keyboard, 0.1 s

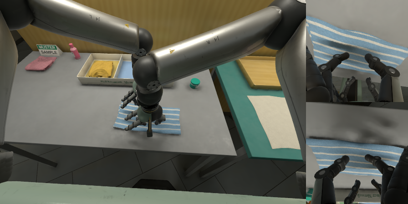R -11 497 270, 0 99 11, -100 1 -8, 35, tips 0 -27 145, 23 101 131, 0 26 147, -23 102 129. L -41 495 375, 0 99 -12, 100 2 9, 34, tips 0 27 145, 23 -103 129, 0 -25 146, -23 -102 129. Base. Head 3 52. Camera 558, 0 79 61, 100 0 0

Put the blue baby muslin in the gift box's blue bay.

R> a4 f1 w1 e2 L> d4 f1 w2 e2 x1
